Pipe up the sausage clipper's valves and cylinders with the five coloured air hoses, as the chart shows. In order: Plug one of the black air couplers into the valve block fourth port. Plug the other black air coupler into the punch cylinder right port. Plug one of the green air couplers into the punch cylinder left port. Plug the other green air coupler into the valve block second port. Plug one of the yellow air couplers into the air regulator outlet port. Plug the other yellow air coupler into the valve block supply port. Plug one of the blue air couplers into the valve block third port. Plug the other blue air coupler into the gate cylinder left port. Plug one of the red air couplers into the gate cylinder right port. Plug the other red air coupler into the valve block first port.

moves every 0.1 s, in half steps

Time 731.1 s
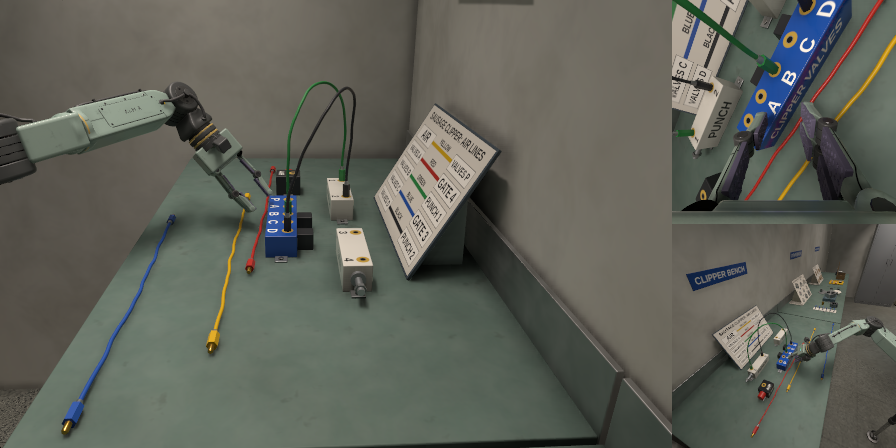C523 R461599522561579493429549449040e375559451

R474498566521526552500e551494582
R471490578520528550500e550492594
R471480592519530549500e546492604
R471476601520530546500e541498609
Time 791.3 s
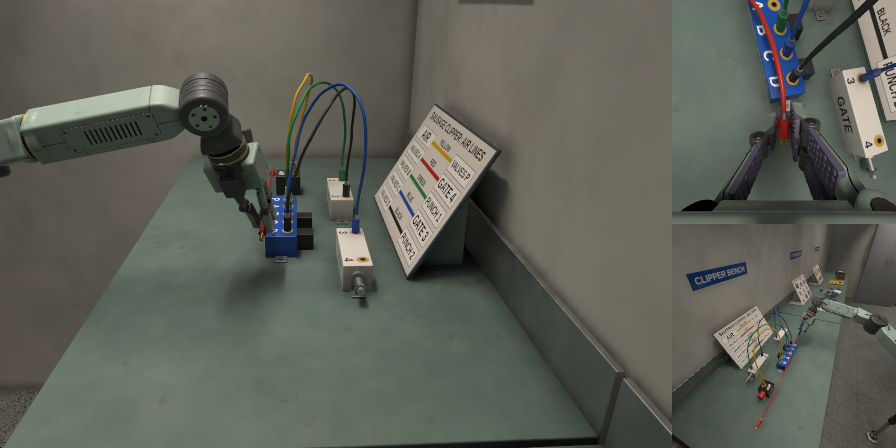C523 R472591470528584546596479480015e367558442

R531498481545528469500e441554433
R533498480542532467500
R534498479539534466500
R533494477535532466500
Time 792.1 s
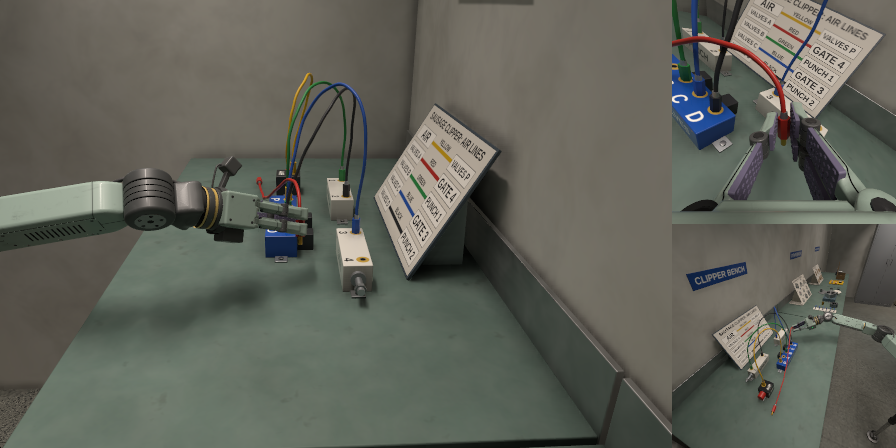C523 R487588461581530551559465427015e348582423

R535490481518530469500
R534490484517530472500
R532488484516528474500
R527488487515524480500
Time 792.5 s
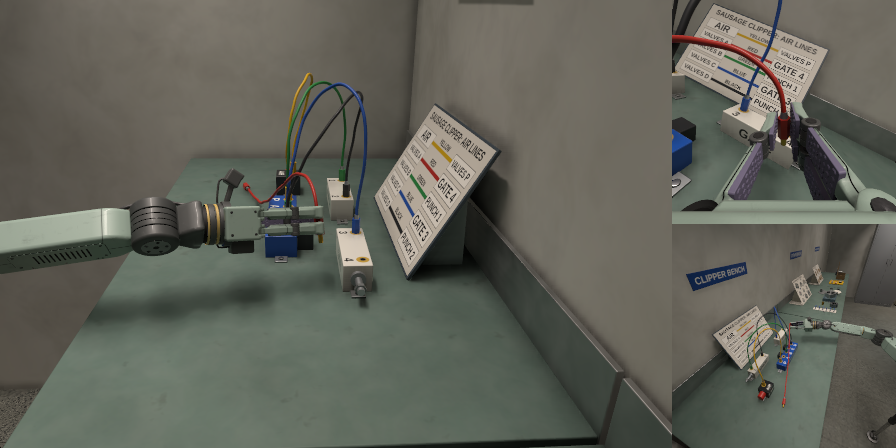C523 R495586457594506534534466413015e348588423

R525492492512520483500
R523492493511520486500
R526492494514520489500
R527492496515522490500
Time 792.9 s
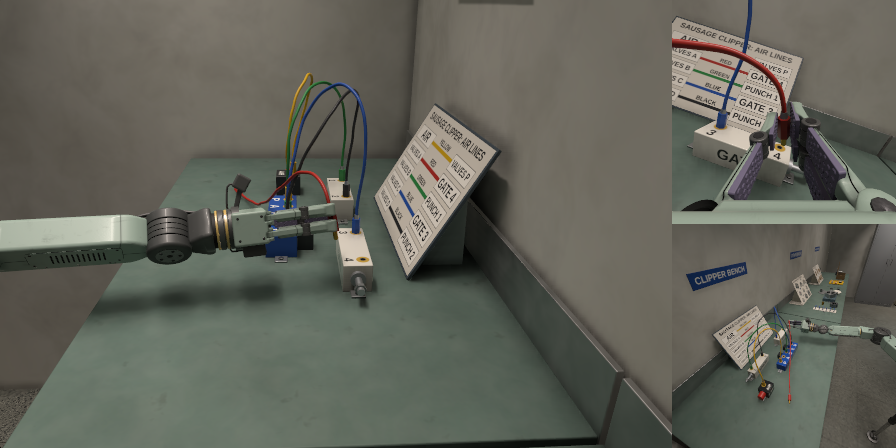C523 R500584456598493520518472406015e352584425

R527492496517524494500
R525494497517524498500
R522498500517522503500
R521502501517522507500
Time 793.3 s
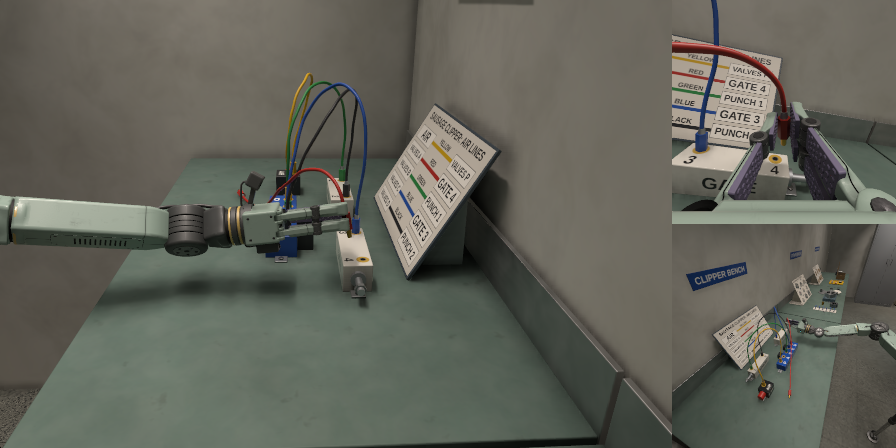C523 R505583455599489503501483401015e358573430

R518506505517520512500
R516508506516520515500
R515510504515518517500
R514512502514516515500
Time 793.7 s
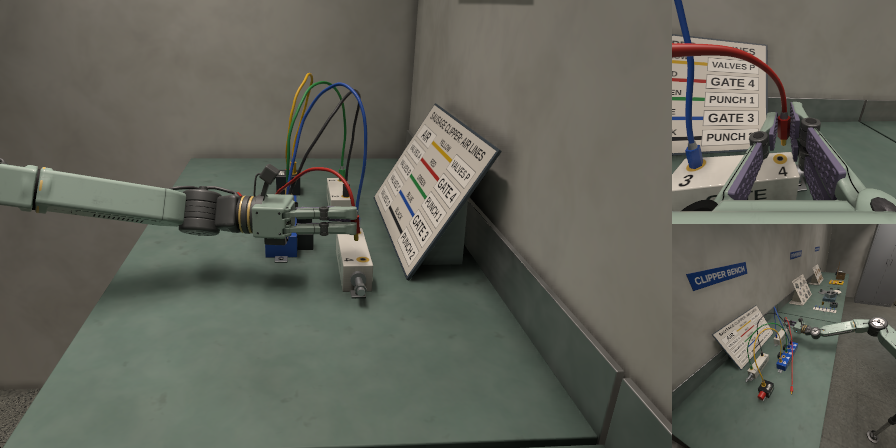C523 R509585456599499488488494401015e364562437

R512514501511512514500
R515522499508508512500
R519524498
R513518498502502504500
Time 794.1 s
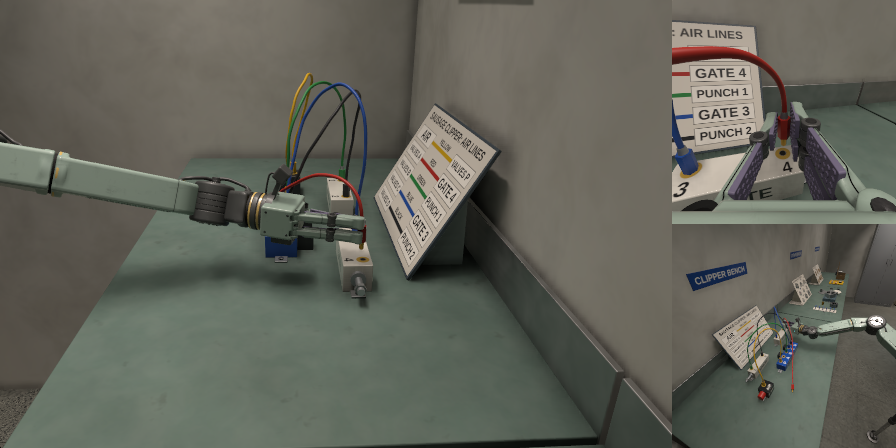C523 R512589456598508482482499402015e368560442

hold
hold
hold
hold
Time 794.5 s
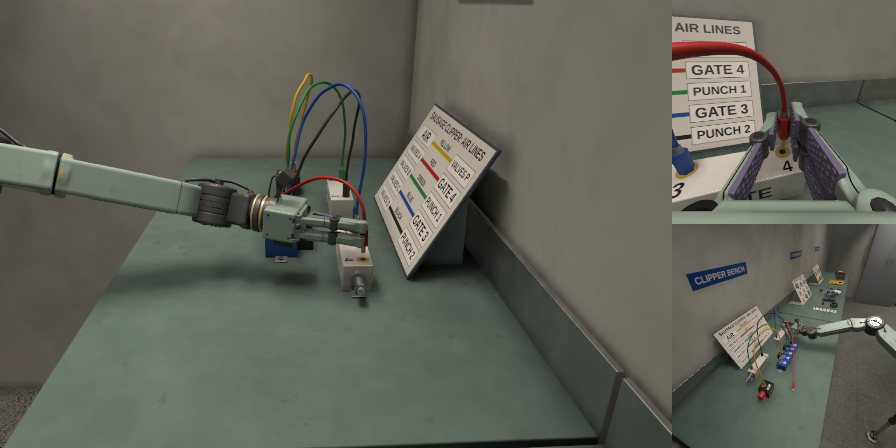C523 R512590456598509482482499402015e369560443

R500508500
R500516500501500497500
R500518500
R500514500
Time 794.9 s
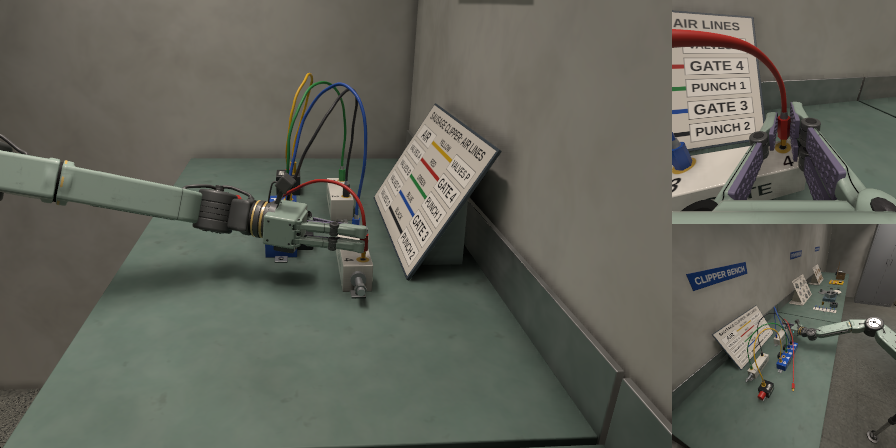C523 R513592456598508482482499402015e369562442

R500514500
R500516500
R502518499501500502500
R502524499500500504500
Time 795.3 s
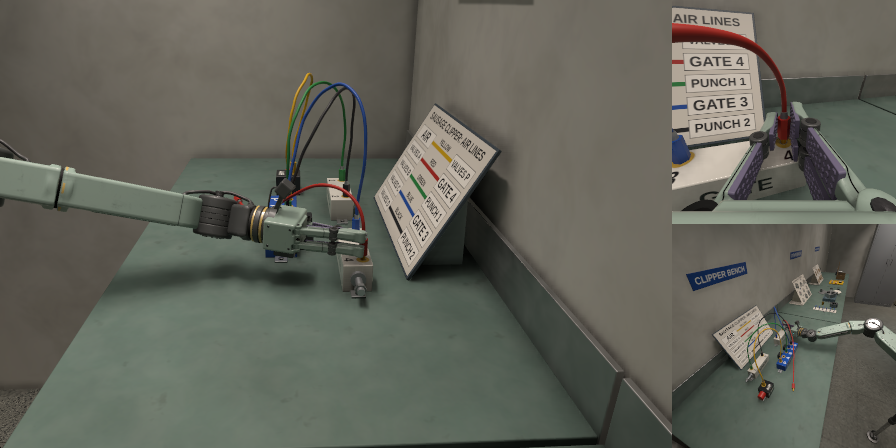C523 R512594456598507482482500402015e369564442

R504534498501500506500
R504542498502500508500
R505552497503500510500
R505560497502500513500
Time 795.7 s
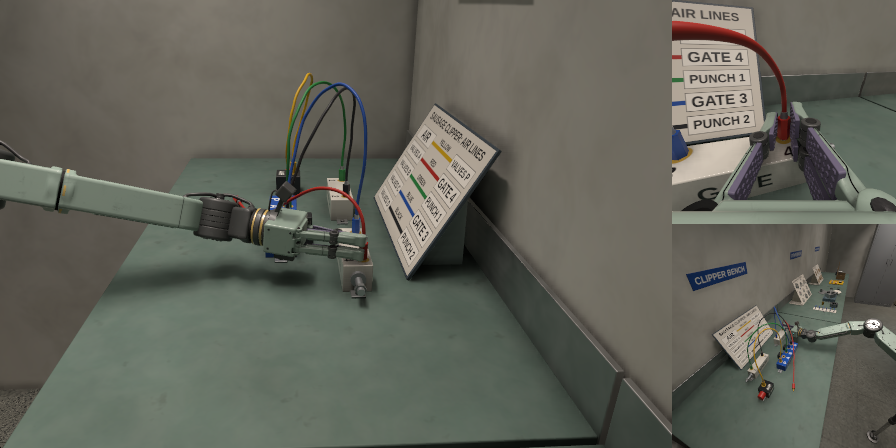C523 R513596456598509482482499402015e370566442

R505554497502500513500
hold
hold
R504540498503500510500
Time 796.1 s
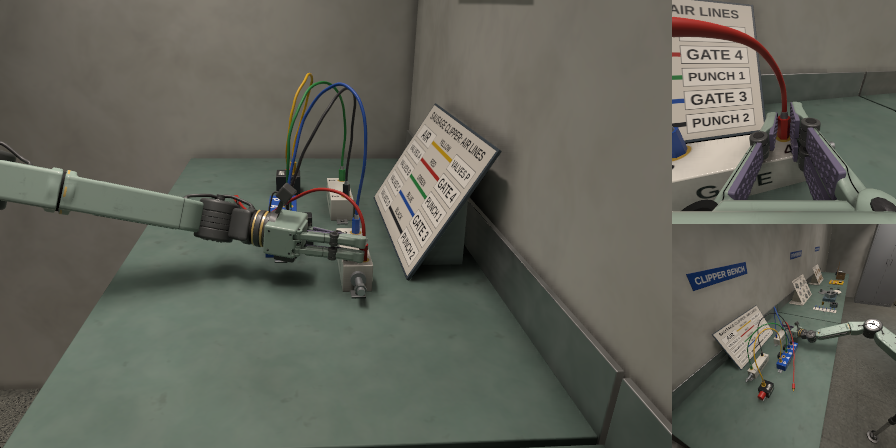C523 R513596456598508481481499402014e370566442

R504526498503500505500
R502512499502500504500
R502498499500500500500
R501496497
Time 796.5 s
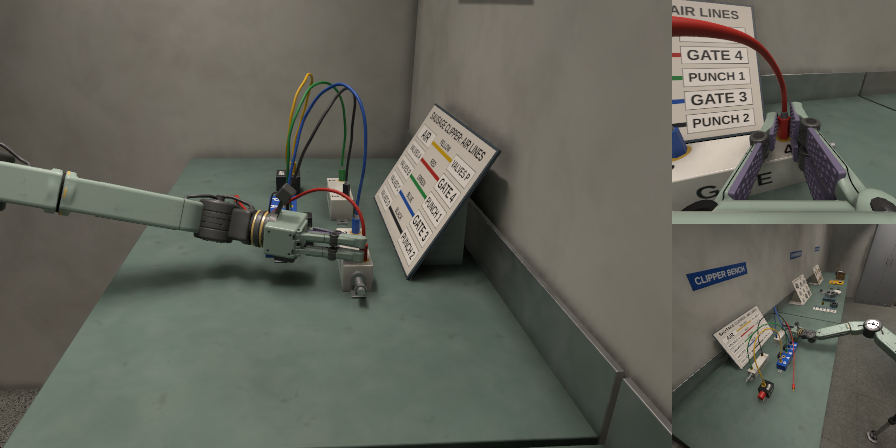C523 R512597456598508482482499402014e370566442

R501494497
hold
hold
R500500500
hold
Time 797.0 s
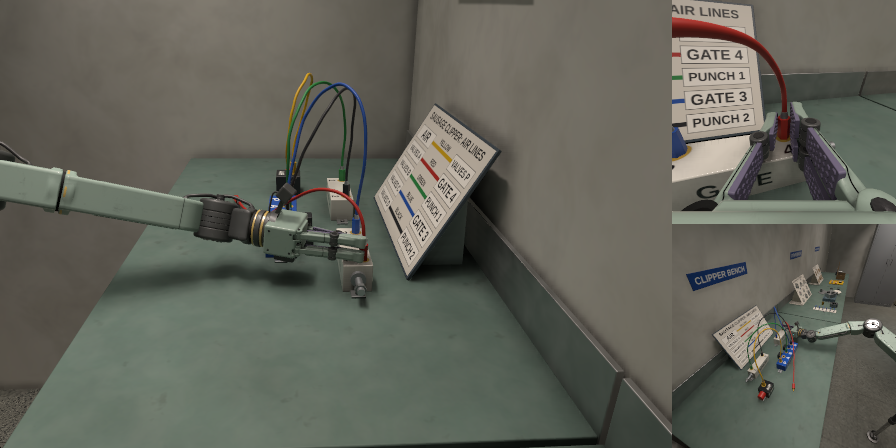C523 R512596456598508482482499402014e370565442

hold
hold
R500500500500500500514
hold
hold
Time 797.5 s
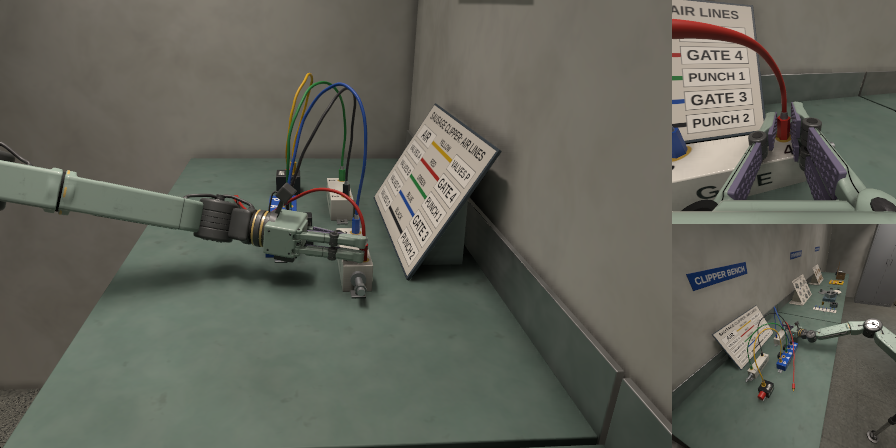C523 R512596456598508482482499402019e370565442

hold
hold
hold
R490498503
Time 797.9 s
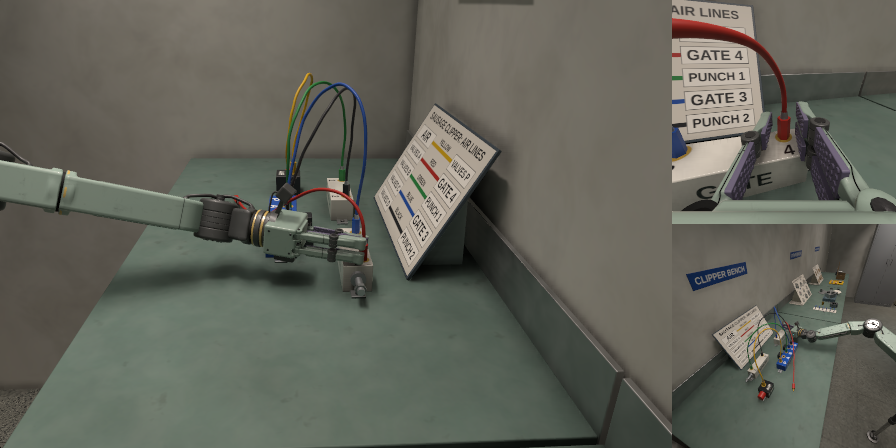C523 R512596456598508482482499402029e370565442

R463492507
R433486512505504502500
R407488518516514506500
R388494530526524512500e448464470
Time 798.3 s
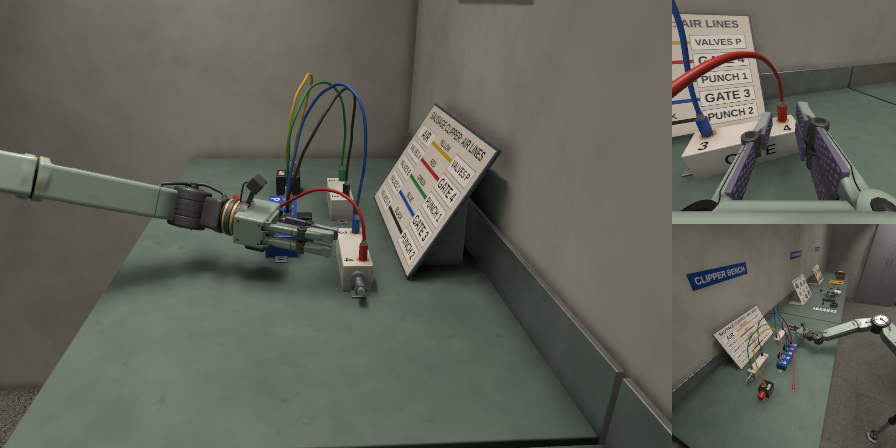C523 R496594459596512476475506403029e362558437

R380500542531528518500e454488469
R381504553533530522512e469500477
R389506564532528525500e489502492
R398510578533528531500e509492509
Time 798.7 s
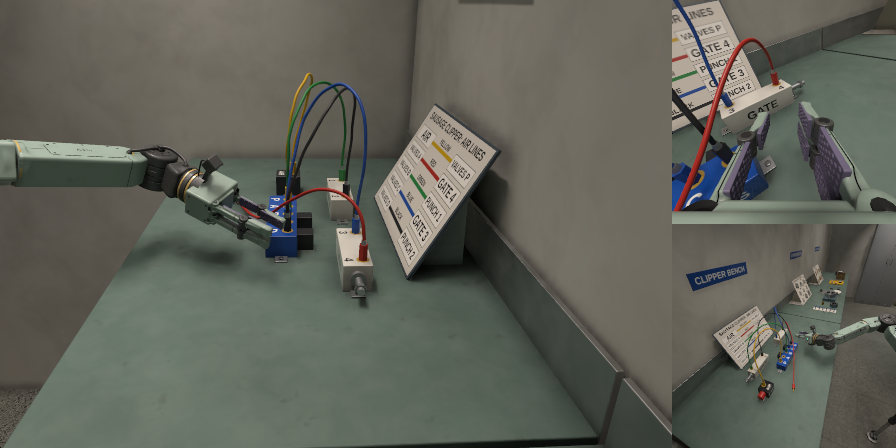C523 R472595470586535463454521414039e355557432

R406512592534528535500e529482528
R418510602536528538500e546480545
R428508614540528541500
R440506620540528543500
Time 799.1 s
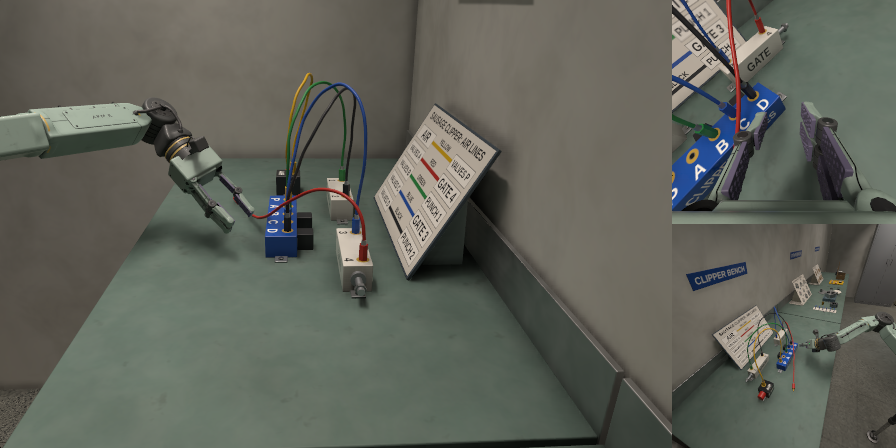C523 R455596492564566461432526432041e363554439

R452504630541526544500
R463502631539522544500e569498582
R471498634539518544500e562494588
R480490638541516544500e560504593
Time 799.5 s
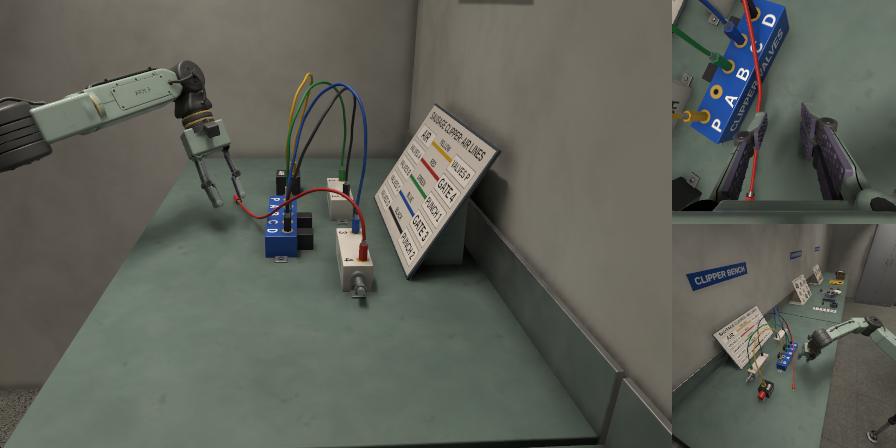C523 R447596519534591476415518450041e377554456

R489488634540514543500e558522594
R494486631540510543500e552526595
R498488616537506540500e541522589
R500498598531504532500
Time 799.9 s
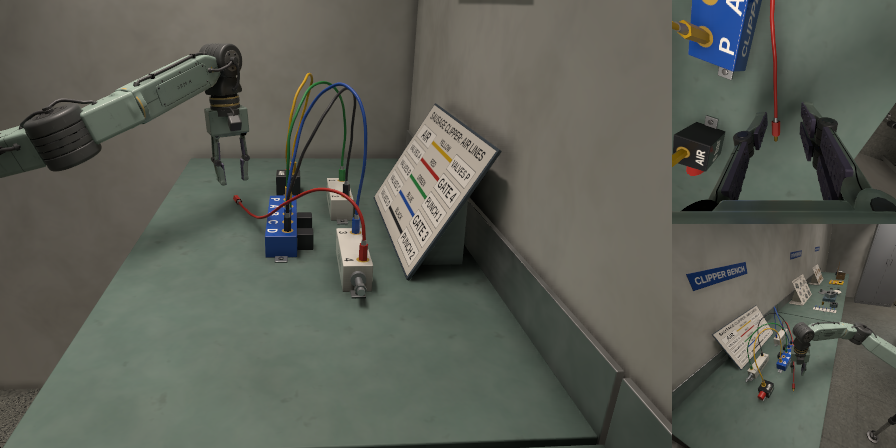C523 R446593546503600501409503459041e388558477

R503520565520502519500
R502532532511500508500
R503520510
hold
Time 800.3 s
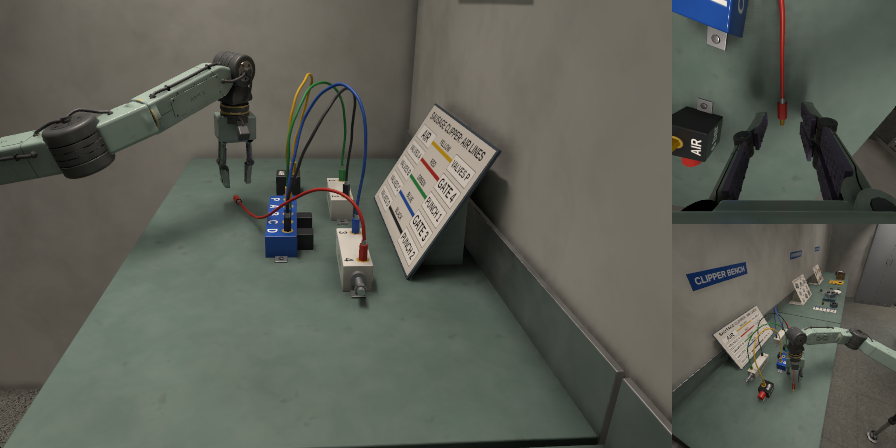C523 R446598552496600508408500460041e391563483

hold
hold
R502520499500500500490
R503540501
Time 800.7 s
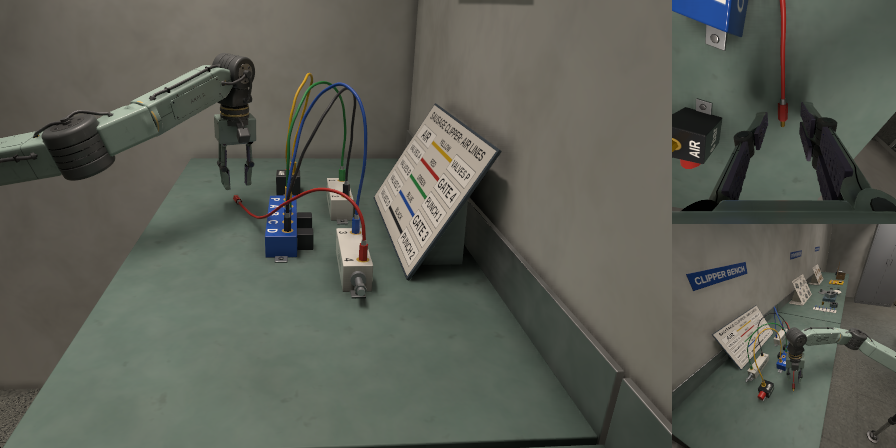C523 R446600552496600508408500460037e391564483

R503550501
R503546501e498520487
R500536500
R500526500
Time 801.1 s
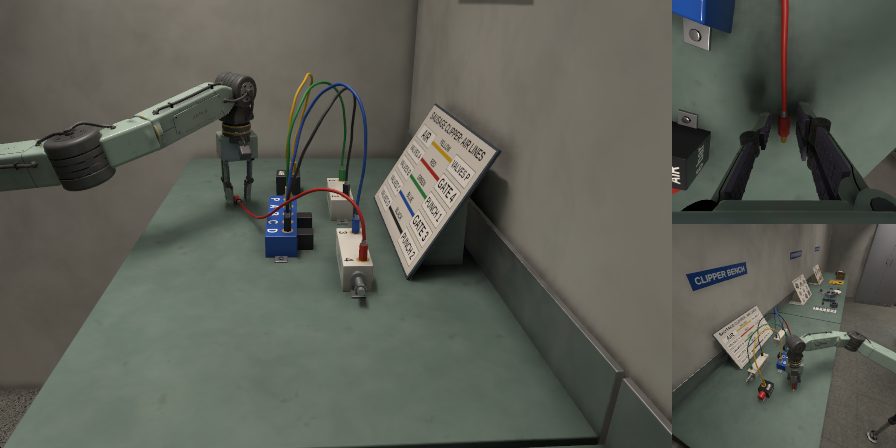C523 R447609553496600508408500460031e391569481

hold
R500504500
hold
R500500500500500500470
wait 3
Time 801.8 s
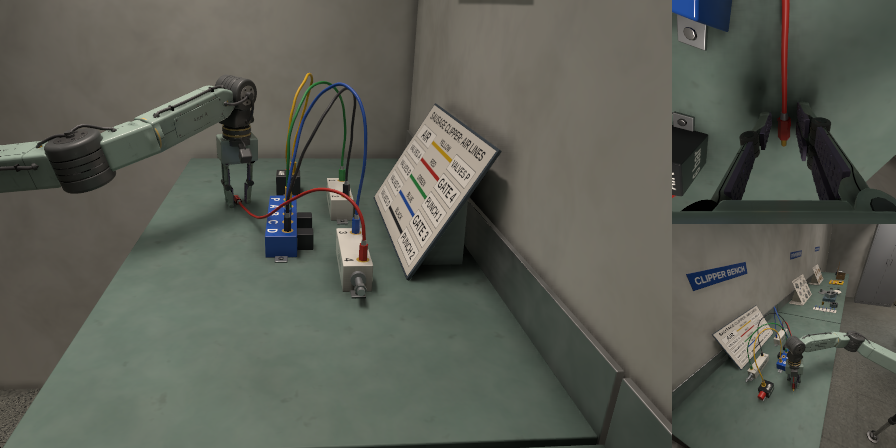C523 R447610553496600508408500460031e391570481

hold
hold
hold
hold
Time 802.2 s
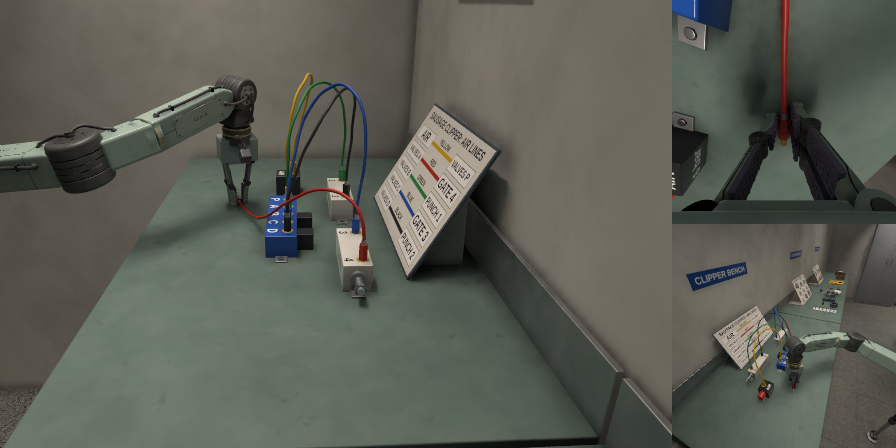C523 R447610553496600508408500460016e391570481

hold
hold
hold
hold
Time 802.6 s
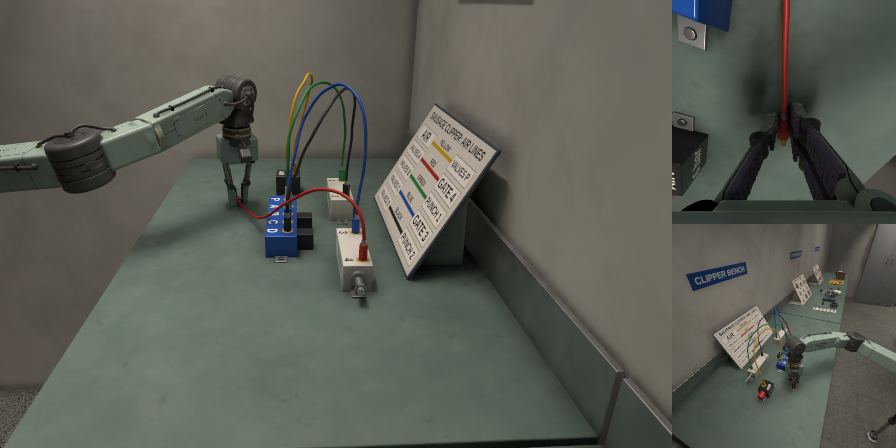C523 R447610553496600508408500460015e391570481

hold
hold
R500494500
R500482500
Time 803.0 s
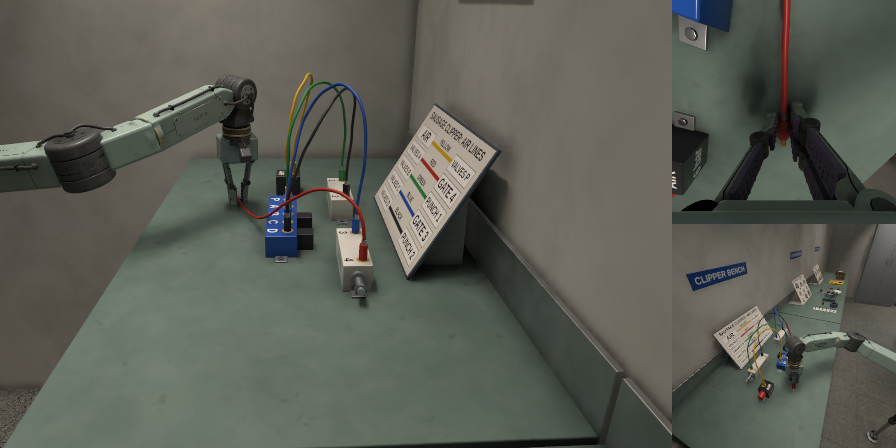C523 R447609552496600508408500460014e391570481

R500468500
R500456500
R500452500
R500458500
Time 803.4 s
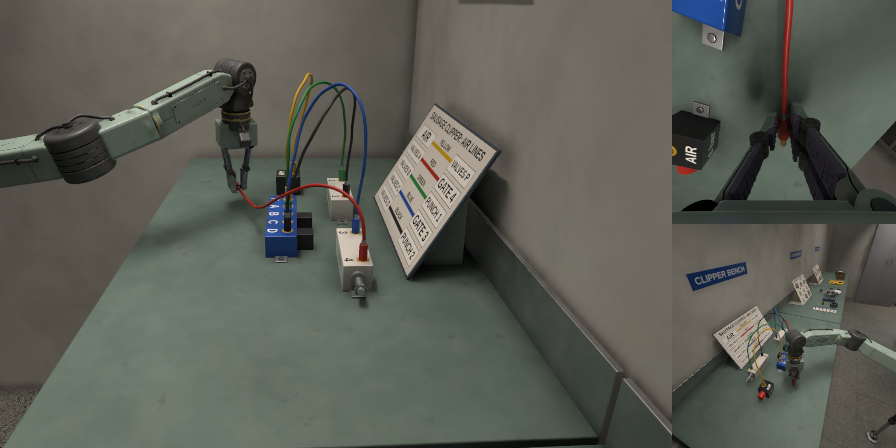C523 R447600553496600508408500460014e391566483

R500470500e495476504
Re498488501
hold
hold
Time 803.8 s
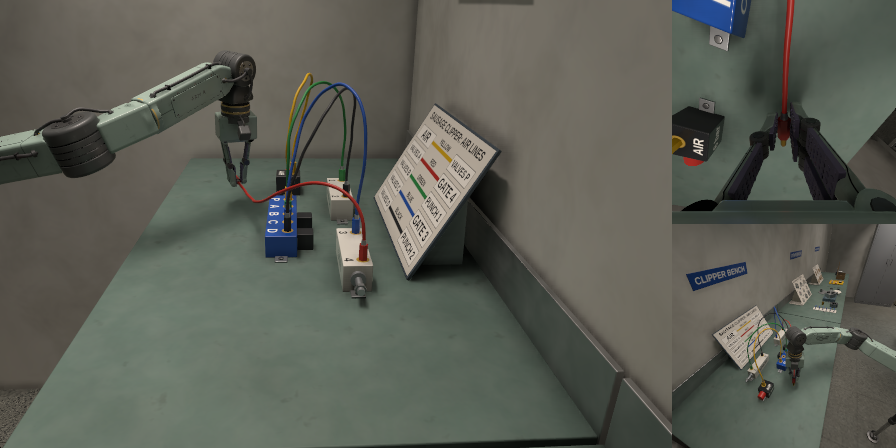C523 R447598552496600508408500460014e391563484

hold
hold
R504482494493496490500
R511466486486490480500
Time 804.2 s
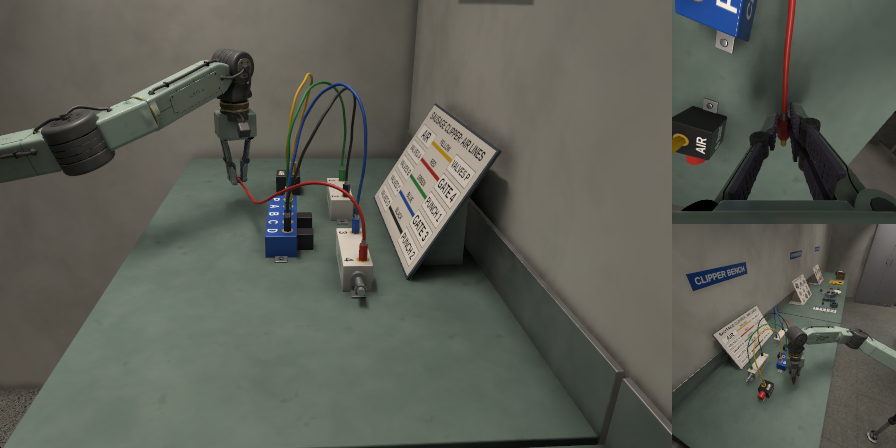C523 R447595552501600505409503458014e391562483

R523462469476484469500
R537474451470480461500
R546486438470478457500e477468458
R549492432469476455500e472470447
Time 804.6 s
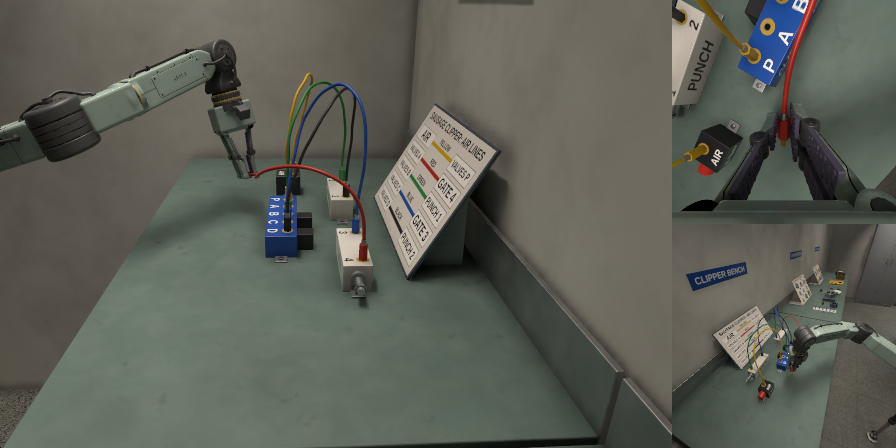C523 R456591541530594487420518443014e387555479

R549494432469476453500
R545498436470476452500
R540500441470476452500e479516437
R535500448470478452500e479520442
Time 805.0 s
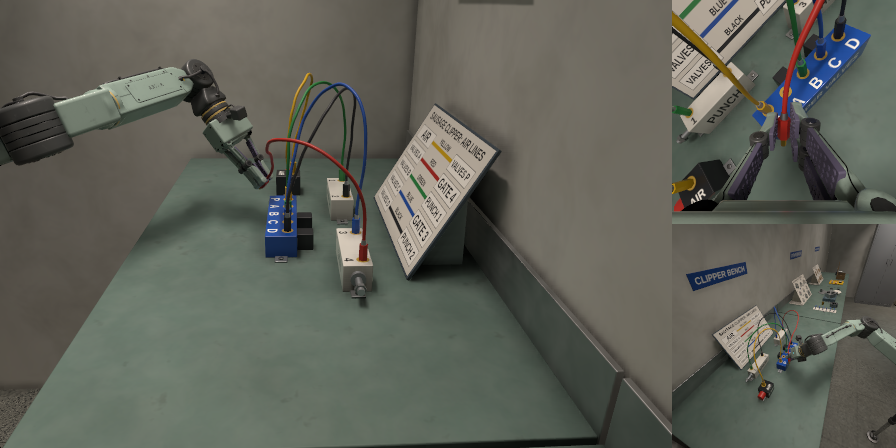C523 R465590528563574477440528425014e382553466

R527498460469478453500
R522494467467476454500
R516488479466474457500e483520459
R513488485463474460500e486524462
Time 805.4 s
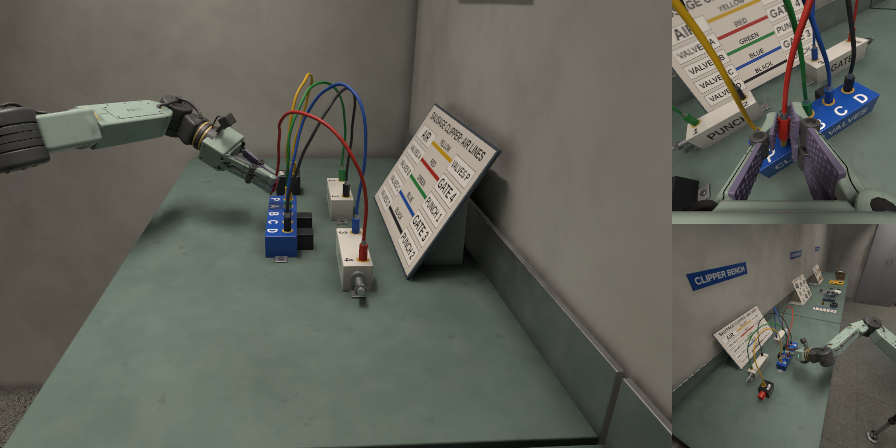C523 R469589522588542476464524410014e377555456

R512488492462474463500
R512490497463474465500
R513496498466476470500
R515506499470478474500
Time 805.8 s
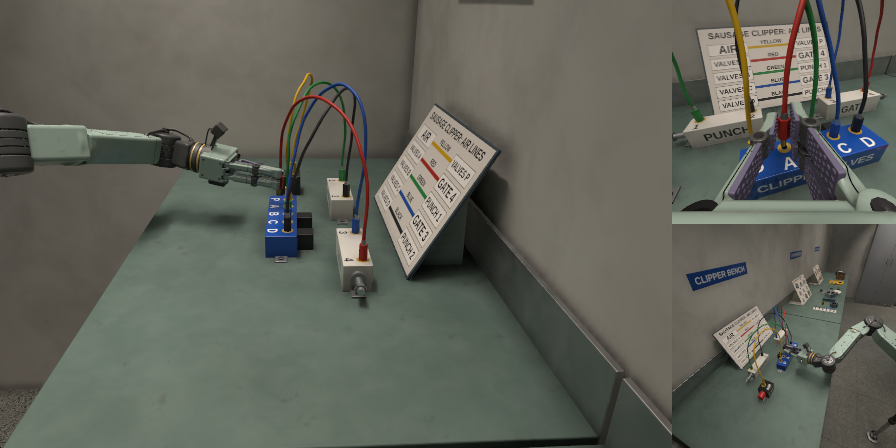C523 R472587521598514486485505401014e374556451

R520516499480486485500
R521522499489492492500
R514516498
hold
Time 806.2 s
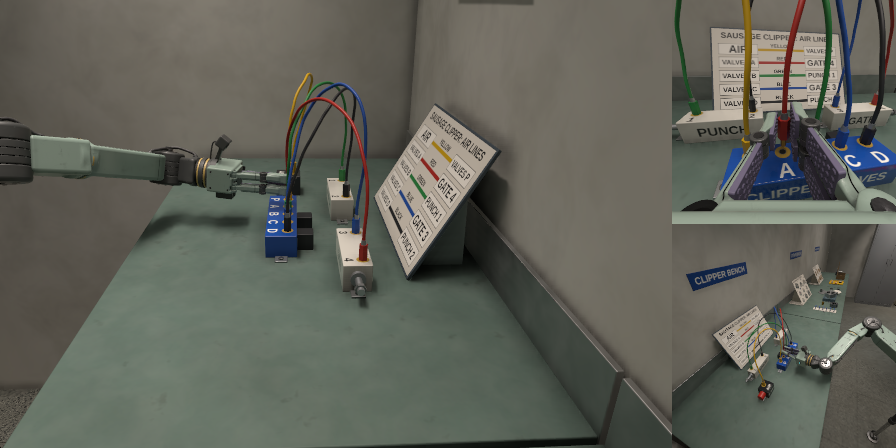C523 R475591521599508490490498400014e375559450

hold
hold
hold
hold
hold
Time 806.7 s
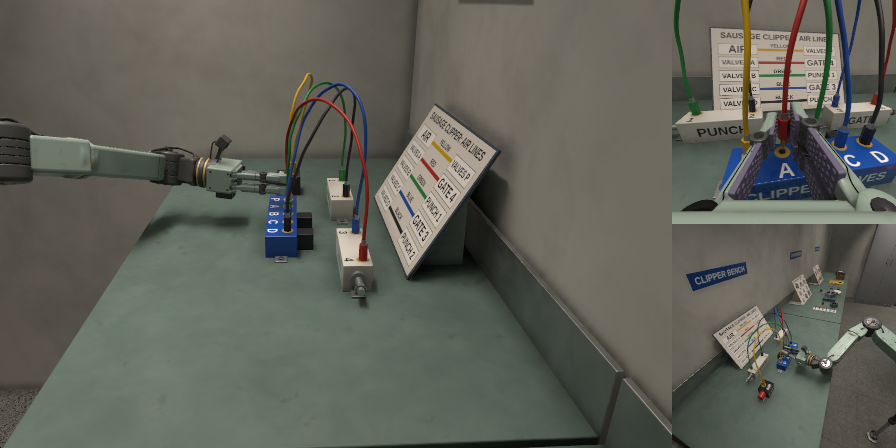C523 R475591521599508490490499400014e374559450

R501508502
R501514502498500501500
R501516502
R500514500
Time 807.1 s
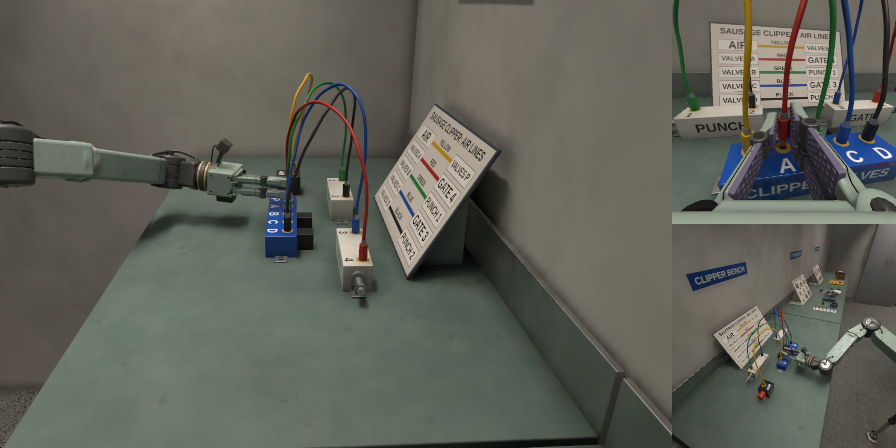C523 R475593521599508490490498400014e375560451

R500514500
R500516500
R502518499
R502522499500500504500
